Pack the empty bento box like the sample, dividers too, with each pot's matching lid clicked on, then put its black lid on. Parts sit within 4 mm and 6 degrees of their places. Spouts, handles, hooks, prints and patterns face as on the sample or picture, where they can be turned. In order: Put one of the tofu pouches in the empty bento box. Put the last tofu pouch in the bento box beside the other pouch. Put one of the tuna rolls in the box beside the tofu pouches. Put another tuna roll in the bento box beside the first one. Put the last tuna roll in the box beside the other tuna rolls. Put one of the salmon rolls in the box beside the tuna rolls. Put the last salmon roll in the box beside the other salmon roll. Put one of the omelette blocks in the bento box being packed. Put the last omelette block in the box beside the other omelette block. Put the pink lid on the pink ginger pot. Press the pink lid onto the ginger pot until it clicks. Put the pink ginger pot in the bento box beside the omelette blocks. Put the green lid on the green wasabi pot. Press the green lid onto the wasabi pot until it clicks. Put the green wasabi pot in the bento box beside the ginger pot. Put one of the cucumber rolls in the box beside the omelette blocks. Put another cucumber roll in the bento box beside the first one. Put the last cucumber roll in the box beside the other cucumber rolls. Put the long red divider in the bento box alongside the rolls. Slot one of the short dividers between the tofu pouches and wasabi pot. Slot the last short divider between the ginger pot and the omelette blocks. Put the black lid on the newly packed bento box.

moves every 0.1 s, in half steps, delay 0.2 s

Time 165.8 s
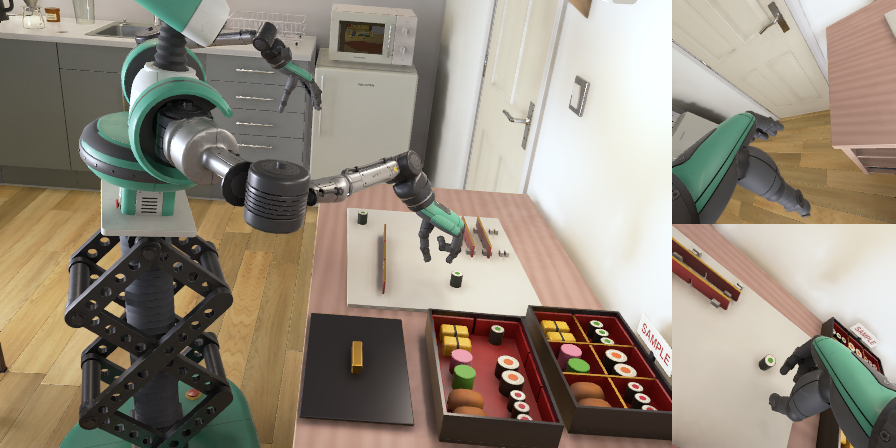C525 R564649542500600501600500501017t515524625i515569626m507543574r490540566l479539560e486593473 L482618691501600501413501451096t515512623i521394624m504394625r487393622l472396602e378584702

R451504600e548502553
R451504600500504500500e549502559
R453504599
R454504601501504502500
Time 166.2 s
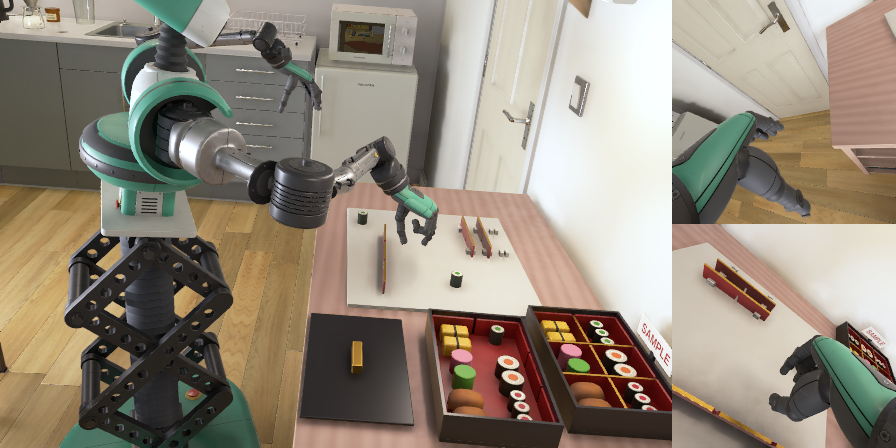C525 R553651563500600501600500498017t515524625i515569626m507543574r490540566l479539560e495595482 L482618691501600501413501451096t515512623i521394624m504394625r487393622l472396602e378585702

R453504599499504503500
R451504600500504500500
R451504600500504500500e534506597
R451504600500504500500e528504599
